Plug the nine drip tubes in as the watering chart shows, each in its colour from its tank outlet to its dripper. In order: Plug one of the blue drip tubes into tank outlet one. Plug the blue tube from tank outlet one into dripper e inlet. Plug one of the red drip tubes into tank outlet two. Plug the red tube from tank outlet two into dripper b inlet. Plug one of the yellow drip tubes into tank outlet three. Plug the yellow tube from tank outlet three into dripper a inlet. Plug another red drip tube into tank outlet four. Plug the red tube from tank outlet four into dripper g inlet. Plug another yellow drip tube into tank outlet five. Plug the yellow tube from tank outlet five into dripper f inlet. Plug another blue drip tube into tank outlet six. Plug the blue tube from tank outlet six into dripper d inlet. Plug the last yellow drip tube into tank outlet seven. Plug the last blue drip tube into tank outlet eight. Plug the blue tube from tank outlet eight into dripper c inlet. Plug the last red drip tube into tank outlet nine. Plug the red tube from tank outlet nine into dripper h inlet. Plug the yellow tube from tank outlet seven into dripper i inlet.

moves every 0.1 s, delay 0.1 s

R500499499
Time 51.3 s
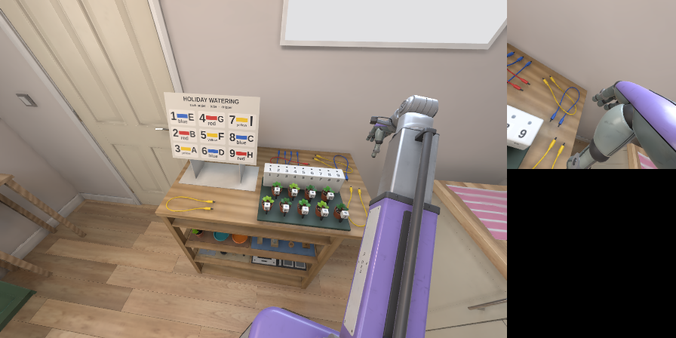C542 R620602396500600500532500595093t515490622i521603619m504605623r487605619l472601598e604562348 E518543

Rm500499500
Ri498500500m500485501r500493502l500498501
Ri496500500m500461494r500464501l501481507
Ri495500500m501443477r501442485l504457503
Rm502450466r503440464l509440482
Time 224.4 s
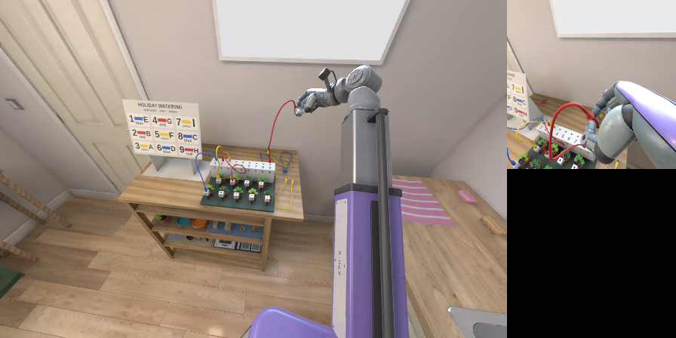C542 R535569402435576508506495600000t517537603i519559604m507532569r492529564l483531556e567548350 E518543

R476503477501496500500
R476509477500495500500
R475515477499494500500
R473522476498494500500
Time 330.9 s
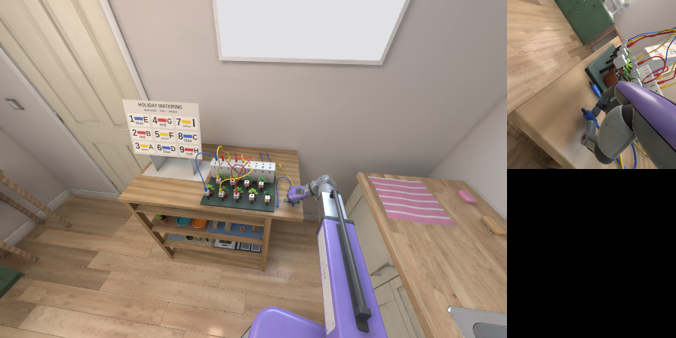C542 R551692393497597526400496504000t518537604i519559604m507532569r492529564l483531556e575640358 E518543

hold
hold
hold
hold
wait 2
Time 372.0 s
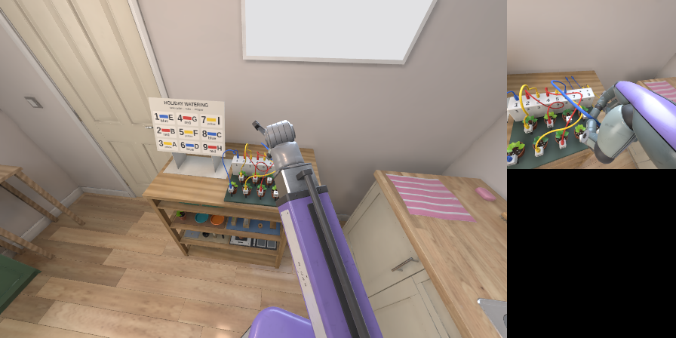C542 R518606384468591525571506570000t518539603i520554603m507532570r492528564l482531557e526572328 E518543

B524453501
B526450501
B526450501
B522456500
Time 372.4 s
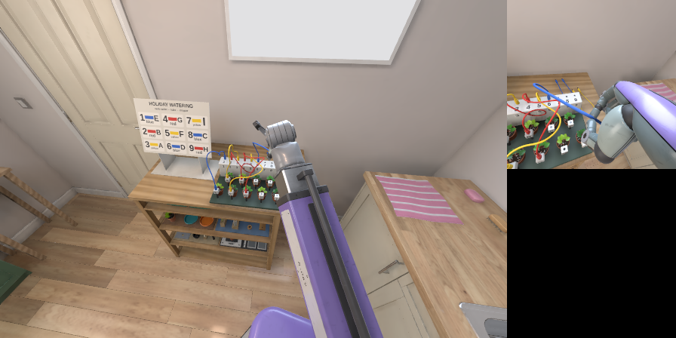C542 R518606384467591525571506570000t518539603i520554603m507532570r492528564l482531557e525572329 E518543

B517465500
B511477500
hold
hold
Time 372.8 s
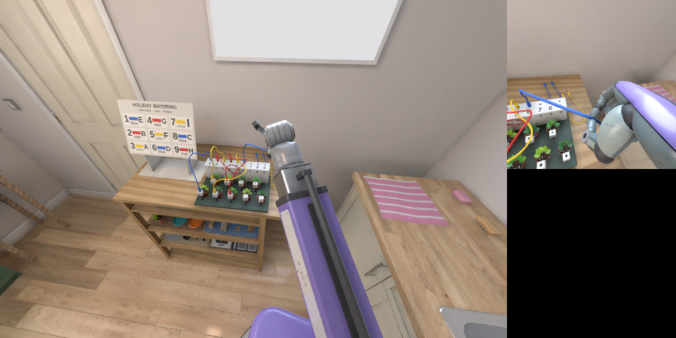C542 R517607385467591525571506570000t518539603i520554603m507532570r492528564l482531557e521572328 E518543

B500500500
hold
hold
hold
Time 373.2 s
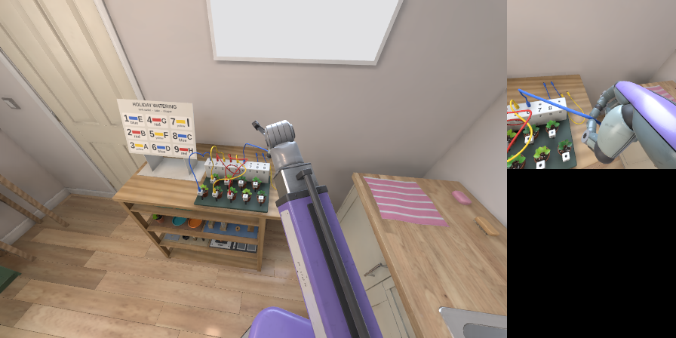C542 R517607385468591525571506570000t518539603i520554603m507532570r492528564l482531557e523572328 E518543

hold
hold
R500508496501505499500
R497518494502510498500
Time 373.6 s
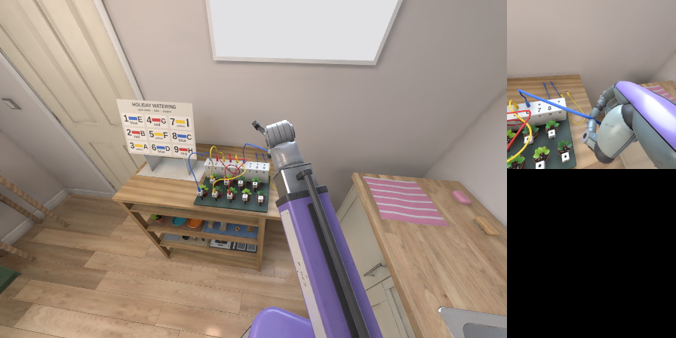C542 R518607385468591526572506569000t518539603i520554603m507532570r492528564l482531557e522573328 E518543

R494529491503515496500
R494534489504517495500
R494536488504519495500
R493537488504519495500
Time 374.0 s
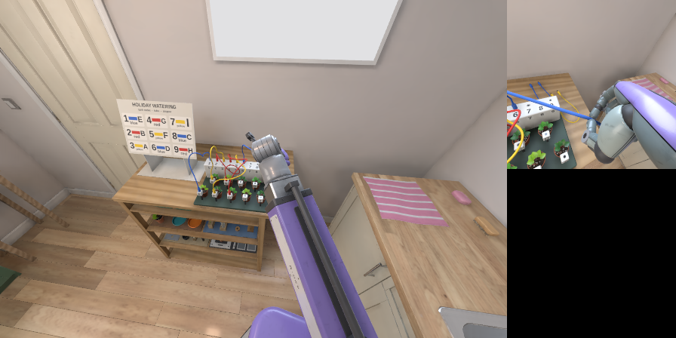C542 R516617382477591534583500556000t518539603i520554603m507532570r492528564l482531557e515582325 E518543

R492538489503519495500
R492541489503519496500
R492545489503517496500
R492547489502515497500
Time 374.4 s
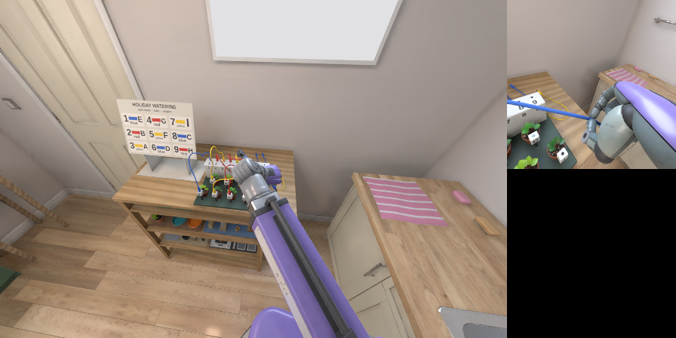C542 R513632378493590543594492532000t518539603i520554603m507532570r492528564l482531557e503597323 E518543

R492548490501512498500
R492547492500510499500
R493545492499507499500
R493545492499506499500
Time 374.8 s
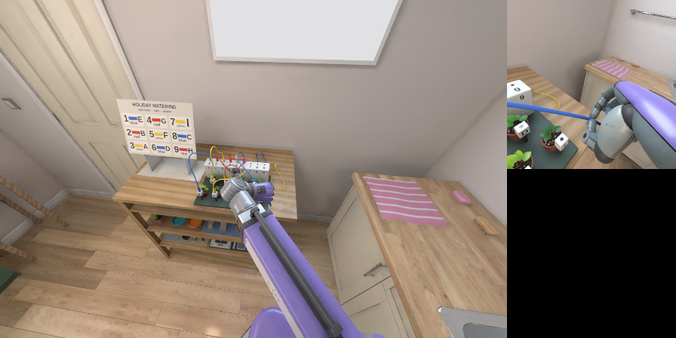C542 R510654374505589545598488514000t518539603i520554603m507532570r492528564l482531557e494617323 E518543

R494545493499505500500
R494545494499504500500
R494545493498503500500
R494544493498504500500
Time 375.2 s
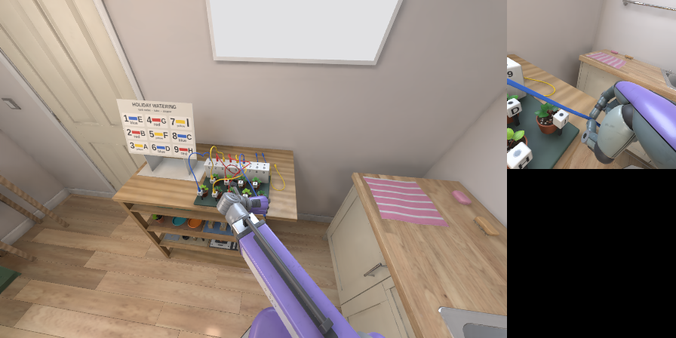C542 R507670372508589544599487508000t518539603i520554603m507532570r492528564l482531557e490628323 E518543

R495538494
R496528496499502501500
R498515497
R500505498500501501500
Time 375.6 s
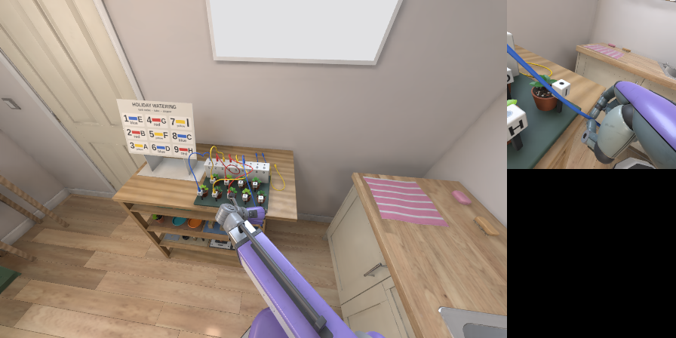C542 R505686370510590543599487504000t518539603i520554603m507532570r492528564l482531557e487642324 E518543

hold
R501499500500500500500
hold
R501502500t501508496i502492495m500500501r500501500l501500502
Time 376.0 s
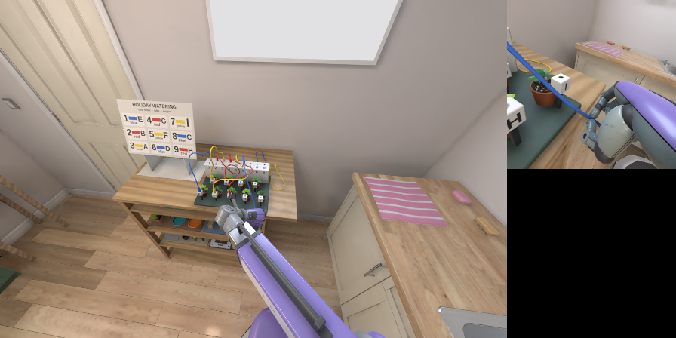C542 R505687370510590543599487504000t518539603i520554603m507532570r492528564l482531557e487642324 E518543

R501507499t500501500i500500499m500500503r500500503l500501504
R501509499t500493500i499509501m500502509r500501507l500500507
Rt500490501i498512502m500502510r500500509l500500508
R500499495t500489500i498512502r500501504l500501506
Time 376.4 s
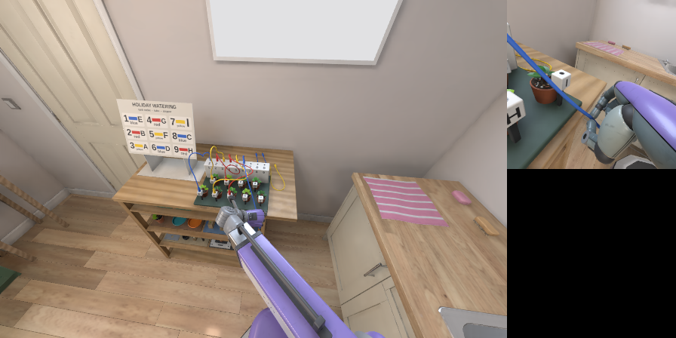C542 R505689370510590543599487504000t517537604i519557603m507533574r492529568l482531560e487644324 E518543

R499492486t500495500i499506501r500501503l500501503
R499488478m499501503r500501503l500501502
R499487475m499501503l500501503
R499489480m500501503r499502504l500501505
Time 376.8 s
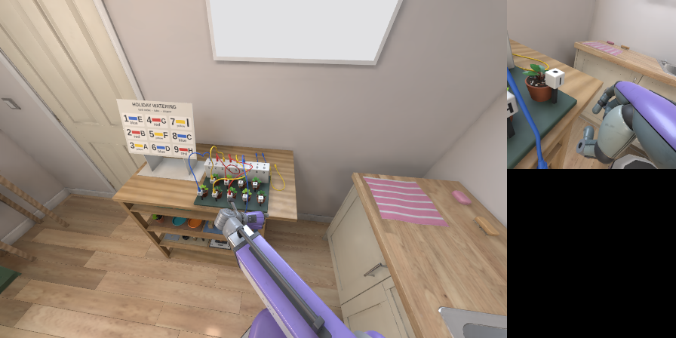C542 R504687365510590543599487504008t518528604i518568605m507535581r492530574l482532566e487642319 E518543

Rm500501503
Ri500499500m500501503l500500502
R501500500
hold
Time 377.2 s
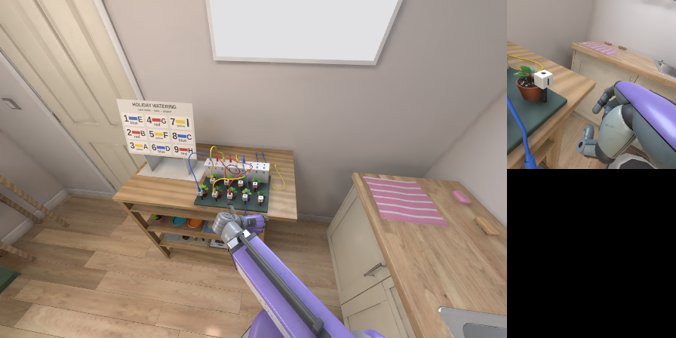C542 R504684360510590543599487504009t518528604i518568605m506536585r491532578l482533570e487640315 E518543

hold
hold
R501500500
hold
R501500500
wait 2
R496503503498501505500
R491508506496502509500
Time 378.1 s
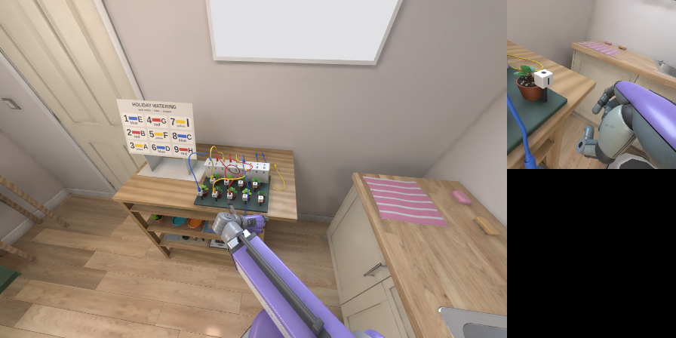C542 R503685360508590542599489503009t518528604i518567605m506536586r491532578l482532570e487640316 E518543

R486512509494503514500
R484514510494504516500
R482515510493504518500
R482515510493504518500
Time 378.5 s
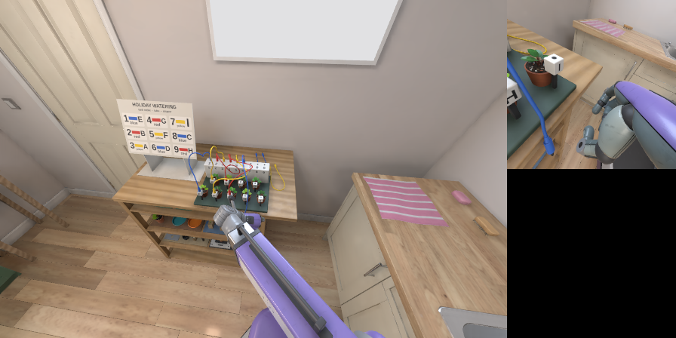C542 R497690364494593535600507499009t518528604i518567605m506536586r491532578l482532570e487639321 E518543

R482515510493504518500
R483515511493504518500
R485513509494503516500
R489510507495502512500
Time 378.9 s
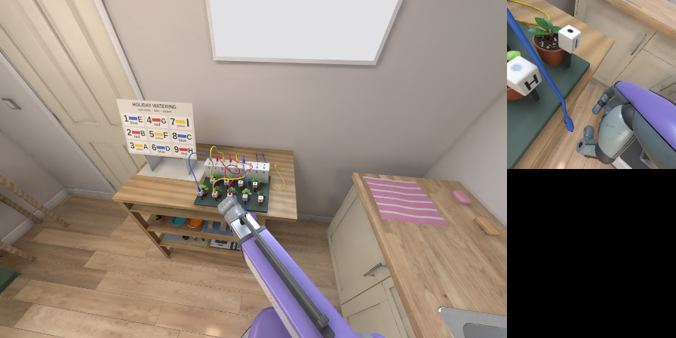C542 R488697368471592527594532491009t518528604i518567605m506536586r491532578l482532570e489639332 E518543

R494505503497501507500
hold
hold
hold
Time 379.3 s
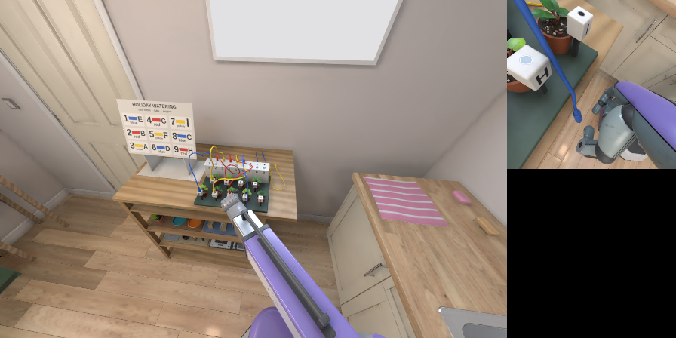C542 R486699369466591525592538489009t518528604i518567605m506536586r491532578l482532570e490639335 E518543

R502500501501500500500
R502501504502500500500
R501504509
R500505513
R500505513
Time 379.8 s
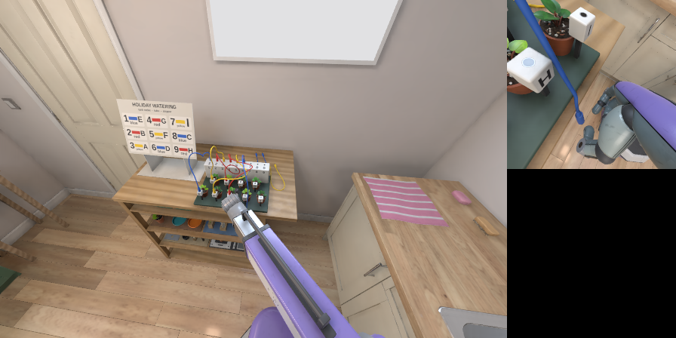C542 R486700371466590526592538490009t518528604i518567605m506536586r491532578l482532570e490640335 E518543

R500503510
R500501505
hold
Rt500501500i500498500
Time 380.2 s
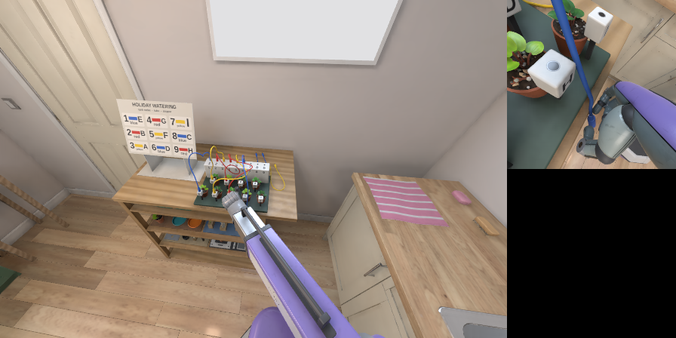C542 R486701375466590526592538490009t518528604i518567605m506536586r491532578l482532570e490642339 E518543

Rt500505500i501495499
hold
Ri501495499
Rt500502500i500495499
hold
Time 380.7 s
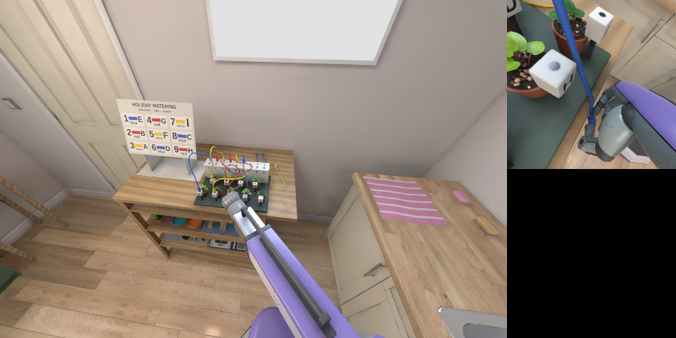C542 R486701375466590526592538490001t518533604i519561604m506536586r491532578l482532570e489642339 E518543

Rt500502500i501496499
Rt500500499i500498499
Rt500506496i501494496m500499498r500499496l501500498
Rt501511494i502489493m500498496l502499496
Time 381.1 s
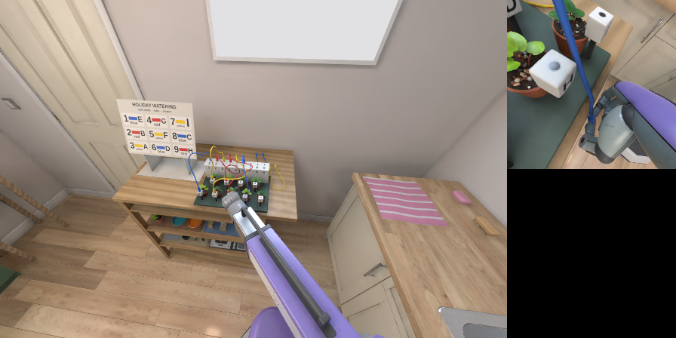C542 R486701375466590526592538490000t517533604i519559604m506536586r491532578l482532570e489642339 E518543

R501498498t502513494i503488493m500498496r500499496
R499492487t502512494i503487492m500498496r500499496l502500496
R498485478t502514493i503487492m500498496r500499496l501500496
R498477481m500499496r500499496l501499496
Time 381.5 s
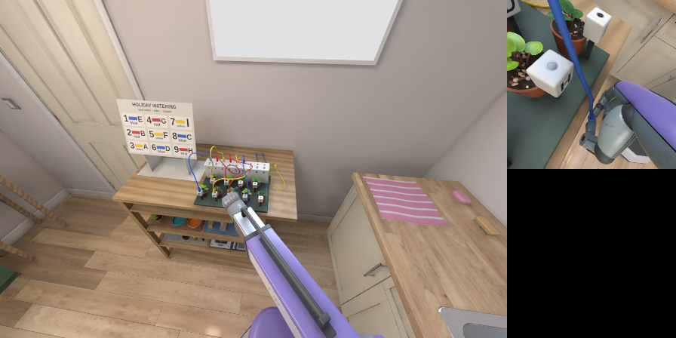C542 R486700373466590526592538490000t518536603i519558603m506534582r491531574l483531565e489641338 E518543

R500471491t501513492m500499496r500499496l501499496
R501463499500499500500m500499496r500499496l501500496
R502458502501498500500i503486491m500499496r500499496
R506457507503495500500m500499496r500499496l500500498
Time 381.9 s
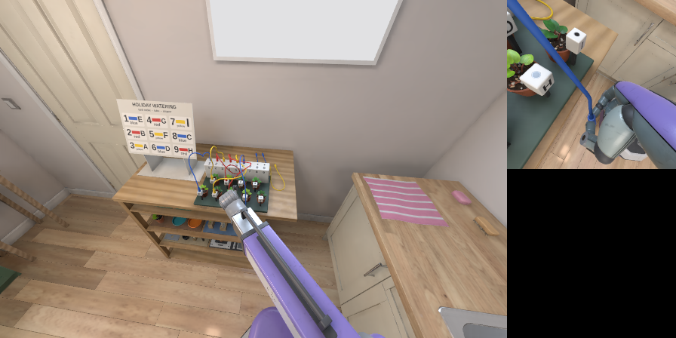C542 R485687369466590526592538491000t518536604i519558604m507532576r491529569l484531559e490628333 E518543

R510460513506491500500m500500496r500500496l500500498
R515470518508487499500
R517480521510485499500m500500497r500500496
R518485523511484500500
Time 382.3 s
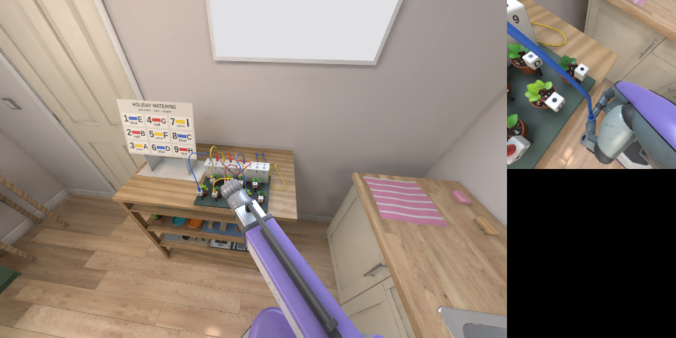C542 R489673374463588528593537506000t518536604i519558604m507532572r492529566l483531557e496620333 E518543

R518486523512483500500
R518487523512483500500
R518487523511483500500
R518487523511484500500
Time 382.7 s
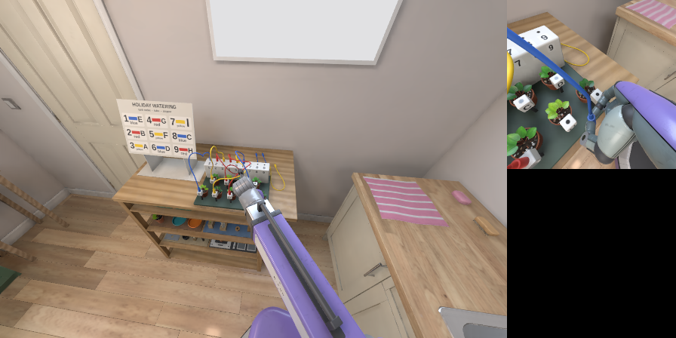C542 R496668384456584532588534532000t518536604i519558604m507532570r492528565l483531556e506618333 E518543

R518487523512484500500
R518487524512483500500
R518487523511483500500
R518487523511484500500
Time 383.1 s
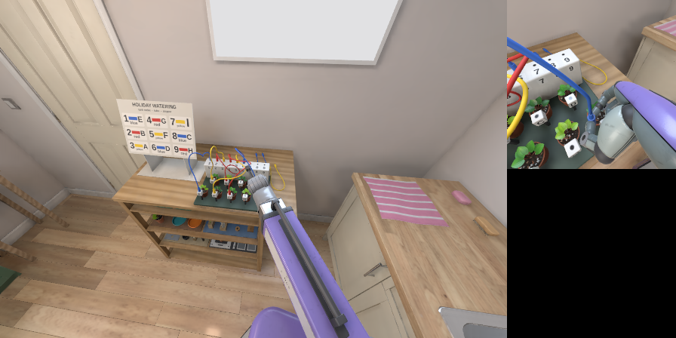C542 R501664392450580533580528553000t518536604i519558604m507532570r492528565l483531556e514618334 E518543

R518488523511484500500
R515492524511484500500
R511498523510486500500
R504507518507492500500
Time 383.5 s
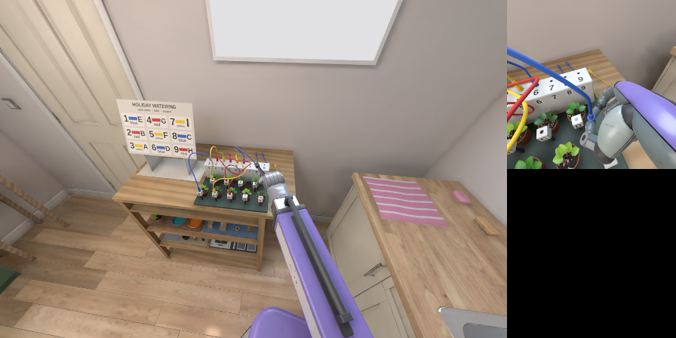C542 R507659401443576531565519573000t518536604i519558604m507532570r492528565l483531556e525619338 E518543

R497513511
R496511504
hold
R501499499
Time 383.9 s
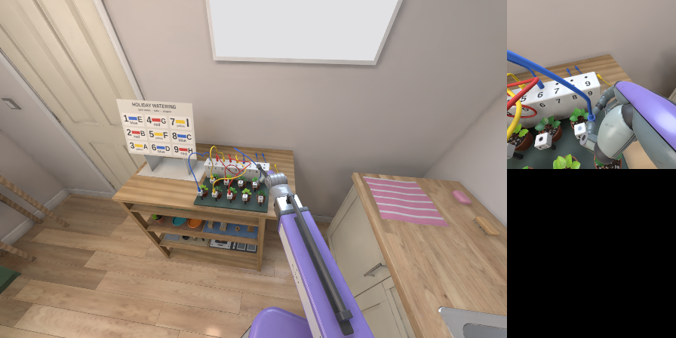C542 R507663407441574532560515579000t518536604i519558604m507532570r492528565l483531556e527624342 E518543

hold
hold
hold
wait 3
R493505505498499497500
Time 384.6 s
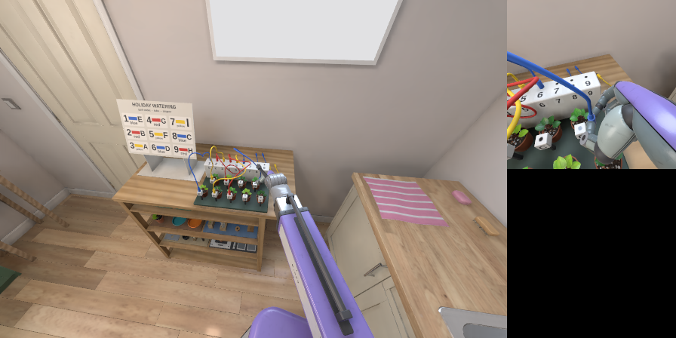C542 R507663407441574532560515579000t518536604i519558604m507532570r492528565l483531556e527624342 E518543

R485511510497498494500
R483512512497499495500
R487509508
R494506504
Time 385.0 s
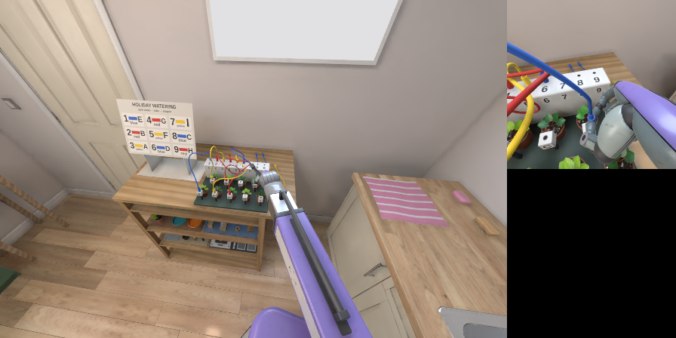C542 R502667410445578528560514579000t518536604i519558604m507532570r492528565l483531556e522625347 E518543

R498504501
R500503499
R501503499
R501503499
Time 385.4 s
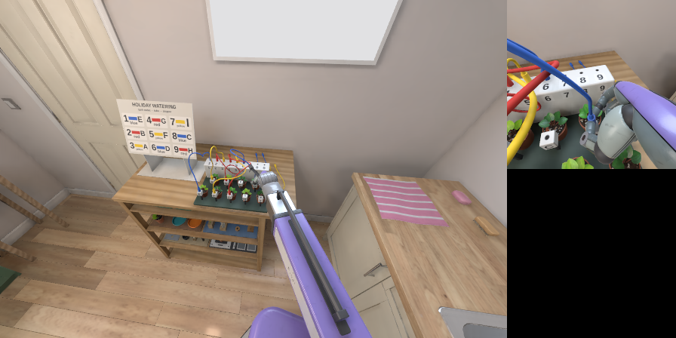C542 R501669411445578528560514579000t518536604i519558604m507532570r492528565l483531556e520627349 E518543

R501502499
R501502499
hold
hold
hold
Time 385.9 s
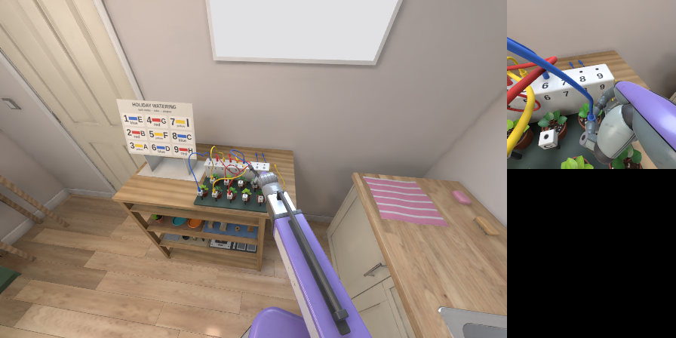C542 R501670411445578529560514579000t518536604i519558604m507532570r492528565l483531556e520628349 E518543

R501503499t502520486i504481486m500501500l501500502
R501505499t503524481i506477480
R501507499t503525481l500500501
R500508500t503526479i506476479
R500508500
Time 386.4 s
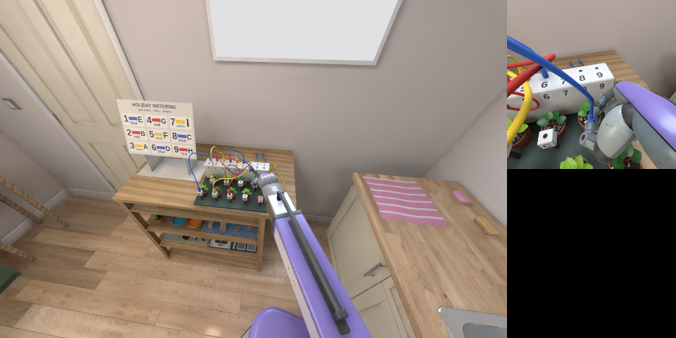C542 R501671411445578529560514579000t519536604i519557603m507533570r492528565l483531556e520629349 E518543

R500509500
R500510500
R499511500
R499511500
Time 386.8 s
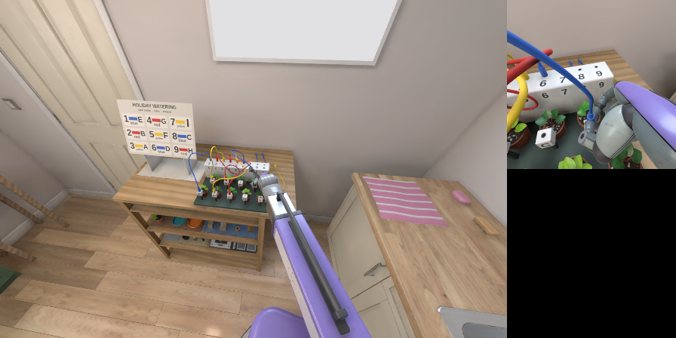C542 R501672412445578529560513579000t521536604i519557602m507533570r492528564l483531556e520630349 E518543

R499507500t500521486i504481486
R499502500t499508496i501493496r500500499
R499498500t500499500i500501500r500500501l500500499
R499496500r500500499l500500499
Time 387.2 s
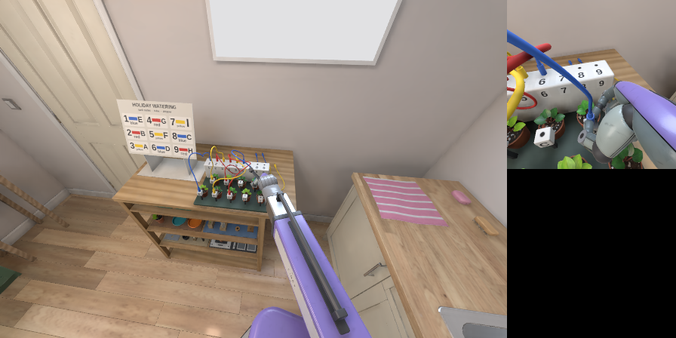C542 R501673411445578529560514579000t521536604i519558602m507533570r492528564l483531556e520630349 E518543

R500495500t500499500r500500499l500500501
R500492499t500499499i500500499l500500501
R501488499t500496501i499502500
R501485499t500496499i499502500
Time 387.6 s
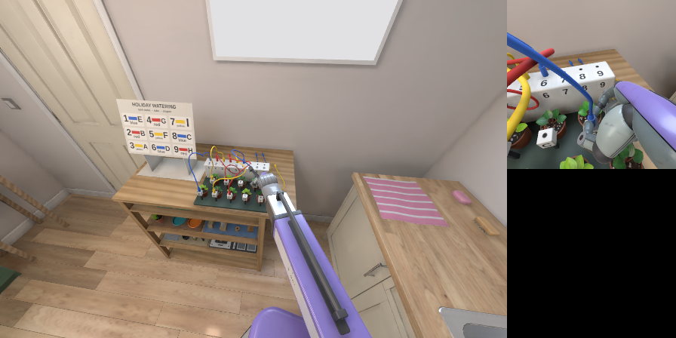C542 R501671411445578528560514579000t521534605i519560603m507533570r492528564l482531556e520627348 E518543

R501485499
R501489499t499500499i500502501m500501505r500501506l501499505
Rt498501500m500501510l500500509
Rt498501500i500501501m500501506l500500506
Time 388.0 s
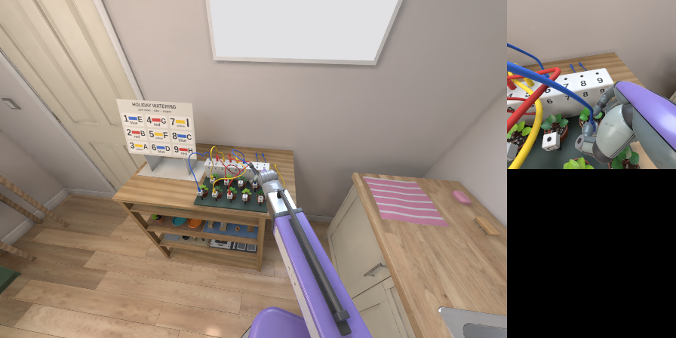C542 R501666411445578528560514579002t520531604i519563604m507533573r492529568l483530559e520624349 E518543

Rt498501500m500502509r499502505l500502509
Rm499502507r499502505
R503499497t499498500i499503501m499502507
R507499494m500501503r500500502
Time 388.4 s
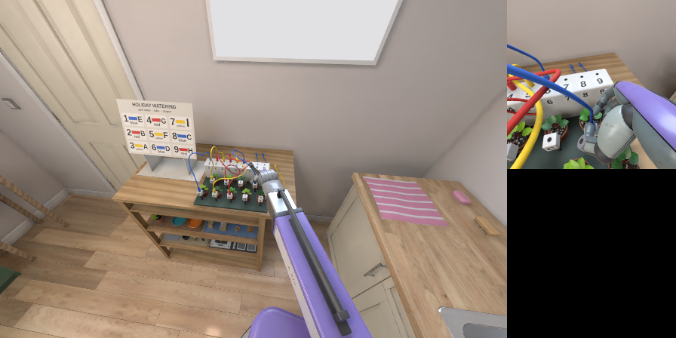C542 R501666411445578528560514579002t518532604i519563604m507535583r491531575l482531567e520624349 E518543

R513497489m500501502r500500502l500501502
R519495485l500501502
R521483484
R519465486
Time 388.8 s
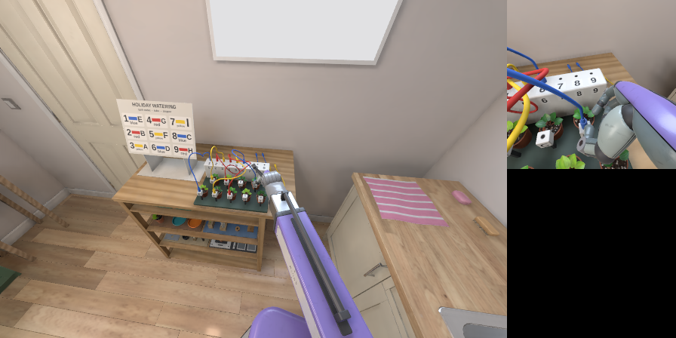C542 R506665407445578528560514579006t518530604i518566605m506536586r491532578l482532570e526622343 E518543

R516449489500499499500
R514441491
R512446497500495497500
R511457505500490494500
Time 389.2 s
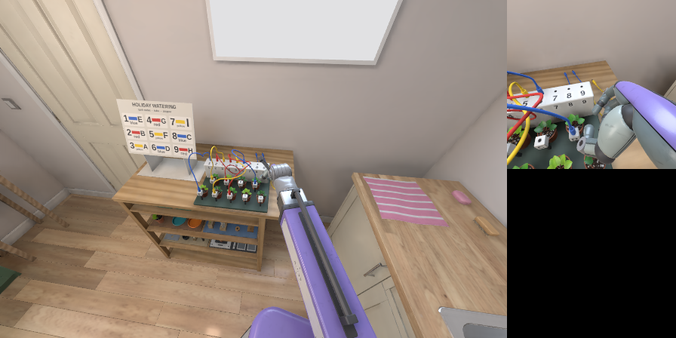C542 R512646403445579528559513579006t518530604i518566605m506536586r491532578l482532570e530606340 E518543

R510474513500485491500
R508492517500483490500
R507504519501482490500
R507509519501481490500
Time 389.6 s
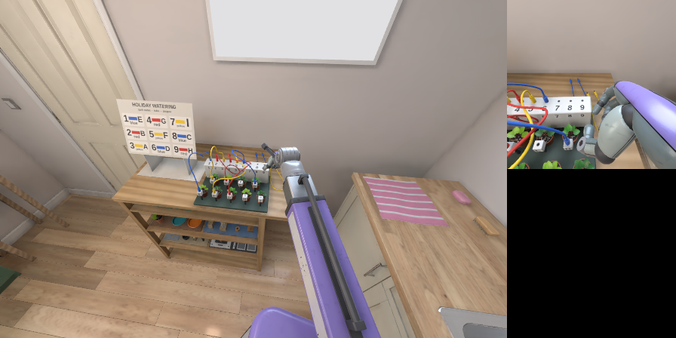C542 R515638408451585517544507590006t518530604i518566605m506536586r491532578l482532570e535600349 E518543

R506510519502481490500
R506509518502482490500
R506509518503482490500
R506509518504482490500
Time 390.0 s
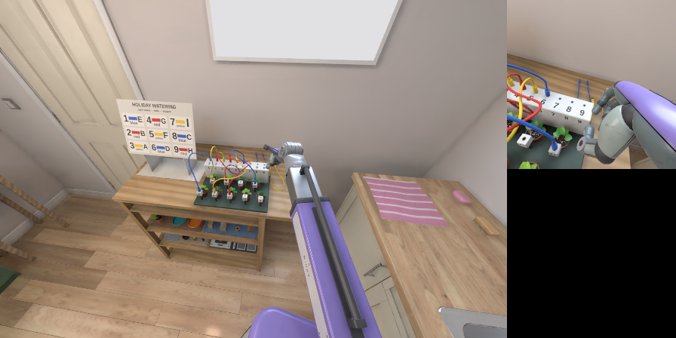C542 R518642415460591507520501598006t518530604i518566605m506536586r491532578l482532570e538602360 E518543

R506509518504482491500
R506509517504482491500
R506509517505482491500
R506509517506482492500
